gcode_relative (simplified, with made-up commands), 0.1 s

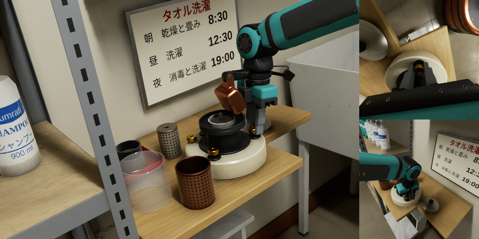R 657 -6 75, 4 13 -99, -97 26 0, 25. Camera 59 667 518, 74 -54 -40, -64 -75 -16

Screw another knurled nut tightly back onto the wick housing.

G91 G1 X-0.6 Y1.2 Z-0.1 A0.0 B0.0 C-11.1 S15.9
